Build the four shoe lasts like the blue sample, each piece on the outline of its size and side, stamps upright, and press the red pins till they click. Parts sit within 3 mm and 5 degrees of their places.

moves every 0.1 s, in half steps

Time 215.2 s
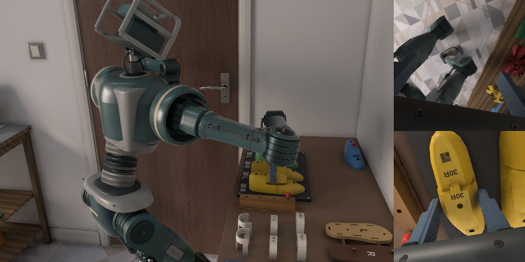C521 R559667555501600499523501597050e548603482 L470632625500600500599500488110e433586690

R500512500
R500506500
hold
hold
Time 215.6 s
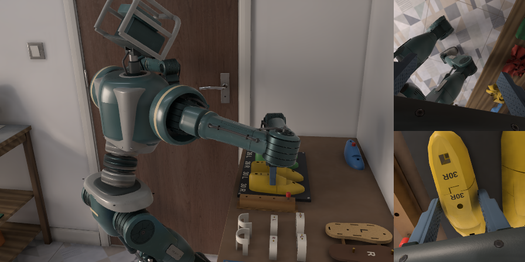C521 R559668555501600500523500597050e548604482 L470632625500600500599500488110e433586690

R500504500500500500510
hold
R500502498
hold
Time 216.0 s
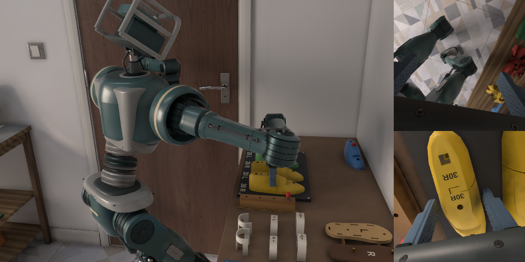C521 R559668555501600500523500597060e548604482 L470632625500600500599500488110e433587690

hold
hold
R500488500
R500474500
R500446500
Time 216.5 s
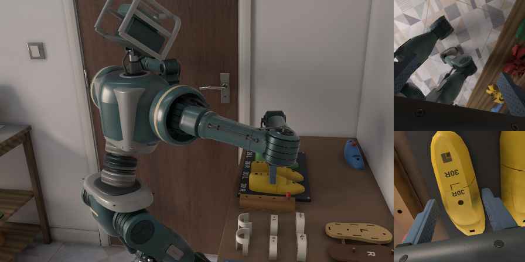C521 R559665555501600499523500597060e548603482 L470632625500600500599500488110e433586690

R500428500500500500469
R504434491
R507454476
R515478446
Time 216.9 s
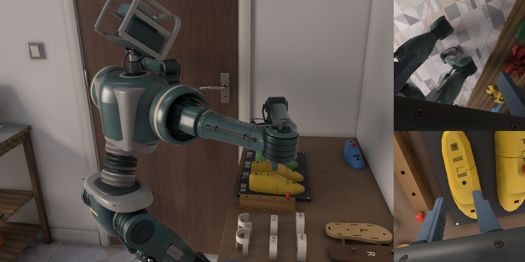C521 R560653552501600500523500597032e547600480 L470632625500600500599500488110e433587690

R523494417
R528508402
R530518401500500502500
R522530424
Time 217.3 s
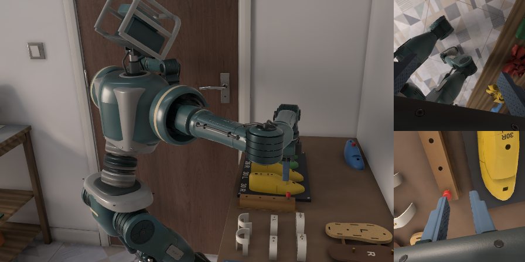C521 R565655532500600500523500597029e535594466 L470632625500600500599500488110e433587690

R514538450
R507534476
R504520491
hold
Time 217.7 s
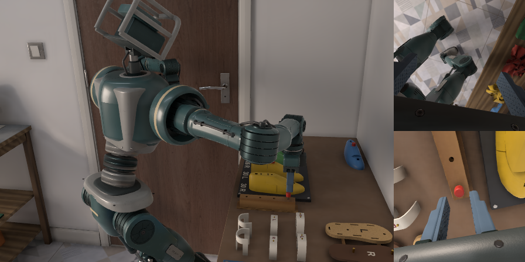C521 R566661527500600500523500597029e531592464 L470632625500600500599500488110e433587690

hold
hold
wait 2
R498510500
R496520501498500498500
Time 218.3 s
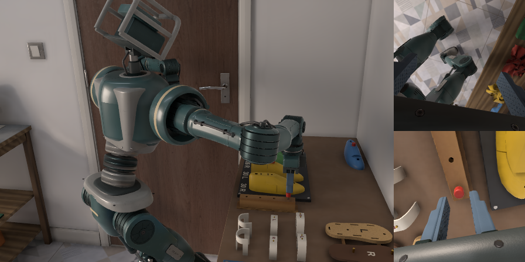C521 R566662527500600500523500597029e531592464 L470632625500600500599500488110e433586690

R496526501
R498524500
R500518500
R500510500
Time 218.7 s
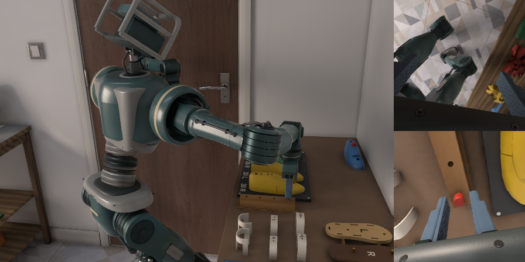C521 R566666528501600499523501597029e532593464 L470632625500600500599500488110e433586690

R500506500
hold
hold
R500500500500500500471
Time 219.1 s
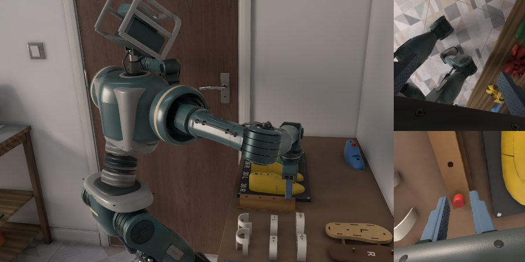C521 R566667528501600499523501597029e533593465 L470632625500600500599500488110e433586690

hold
hold
hold
hold
hold
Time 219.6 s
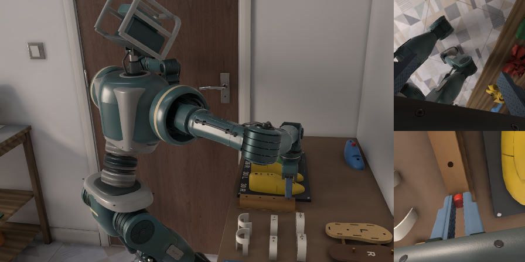C521 R566667528501600499523501597012e533593465 L470632625500600500599500488110e433587690

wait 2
R500486500
R500470500
R500438500
R500414500
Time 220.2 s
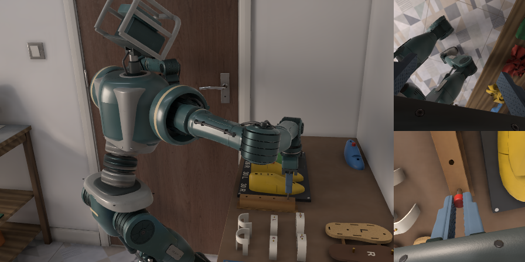C521 R566660528501600499523501597012e531592464 L470632625500600500599500488110e433587690

R498404502
R496414509
R491444533500500502500
R482476561
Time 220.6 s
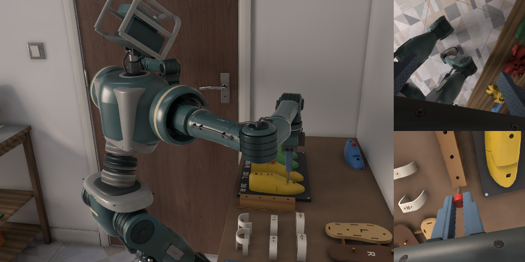C521 R565643530501600499523501597012e532592464 L470632625500600500599500488110e433587690

R475494591
R468498607e573530574 Le498500500
R470502597502500500500
R479506572
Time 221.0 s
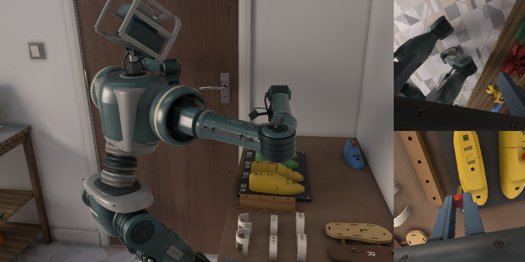C521 R559643550501600499523501597012e546597478 L470632625500600500599500488110e433586690

R486518542
R494528518
R499526504
R500518500
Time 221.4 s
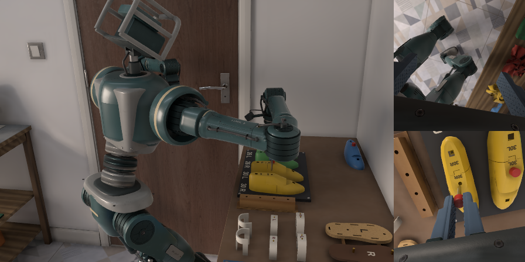C521 R558647556500600500523500597012e549600482 L470632625500600500599500488110e433586690

hold
hold
hold
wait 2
R500504502498500500500
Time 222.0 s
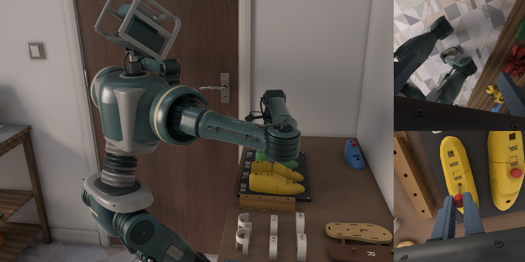C521 R558648556500600500523500597012e549600482 L470632625500600500599500488110e433586690

R500510502496500499500
R500516502
R500518500
R500520500
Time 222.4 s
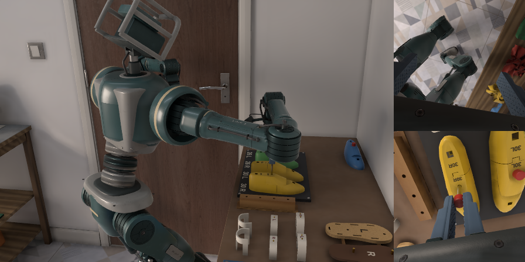C521 R558651556501600498523502597012e549601483 L470632625500600500599500488110e433586690

R500522500
R500522500
R500520500
R500520500
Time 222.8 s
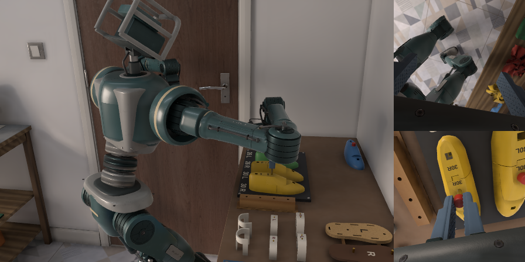C521 R558655556501600498523502597012e549602483 L470632625500600500599500488110e433586690

R502524500
R502530498
R500530498
R500538498
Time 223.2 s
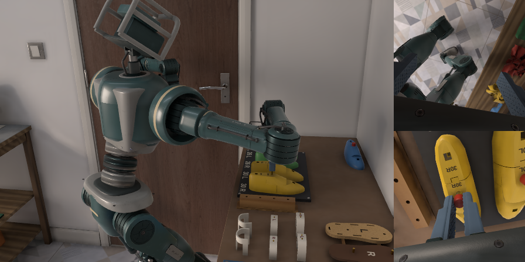C521 R558658556502600498523501597012e549602483 L470632625500600500599500488110e433586690

R500540498
R500536498
R500532498
R500528498
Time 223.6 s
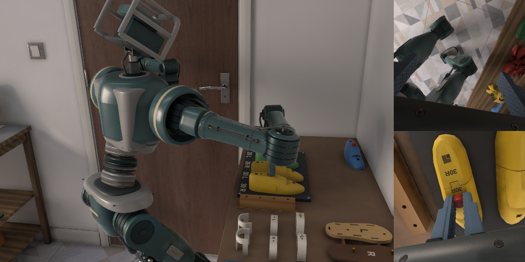C521 R558661556502600498523501597012e549603483 L470632625500600500599500488110e433586690

R500526498
R500510500
R500498500
R500496500
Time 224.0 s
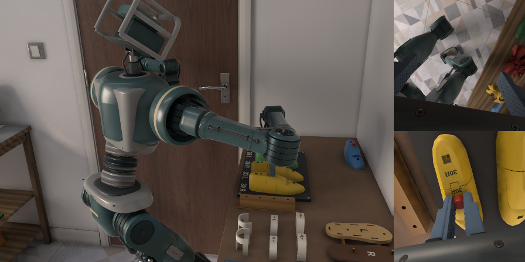C521 R558662556501600498523502597013e549604483 L470632625500600500599500488110e433587690

hold
hold
hold
R500498500500500500514
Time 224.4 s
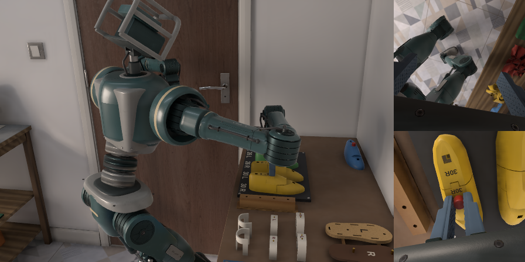C521 R558662556501600498523502597013e549604483 L470632625500600500599500488110e433586690

hold
hold
hold
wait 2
R500488500
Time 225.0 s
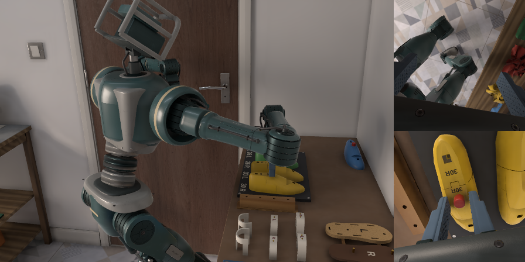C521 R558661556501600498523502597027e549604483 L470632625500600500599500488110e433586690

R500470498500500500540
R501436496500502500540
R506408489500502500540
R517394466500506500540
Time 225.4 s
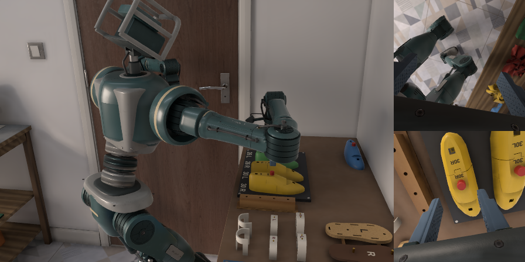C521 R559647554501600498524502597053e549601482 L470632625500600500599500488110e433586690

R529394436500512500540
R541412407500520500540
R550438389500524500540
R552468382498524500535
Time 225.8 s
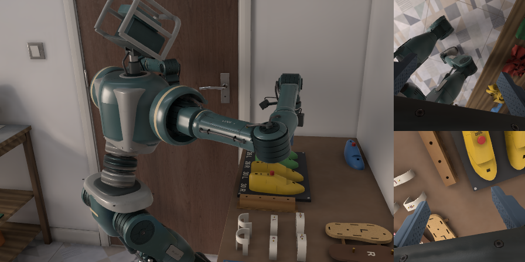C521 R568630534501600498538501592089e540594471 L470632625500600500599500488110e433586690

R554488382498524500500
R552500389500524500500
R544502402500520500500
R529502434498514500500
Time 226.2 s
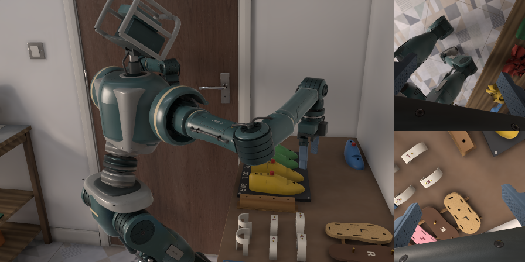C521 R577630512500600498552502585110e528590461 L470632625500600500599500488110e433586690

R517502464498508498500
R507502486
hold
R500500500500500500500
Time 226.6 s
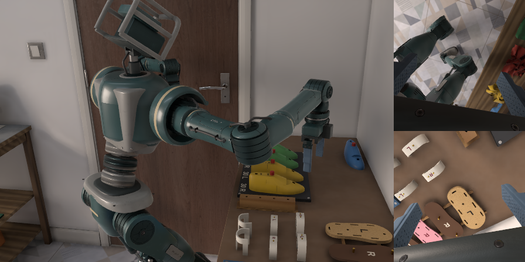C521 R578630509501600497554502584110e526590460 L470632625500600500599500488110e433586690

hold
hold
hold
hold
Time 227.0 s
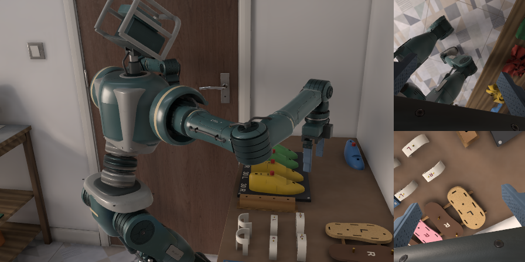C521 R578630509500600498554502584110e526590460 L470632625500600500599500488110e433586690

hold
hold
hold
hold
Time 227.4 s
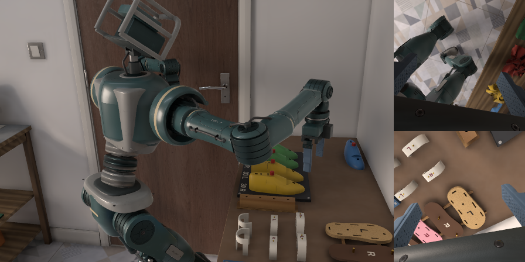C521 R578630509500600498554502584110e526590460 L470632625500600500599500488110e433586690

done
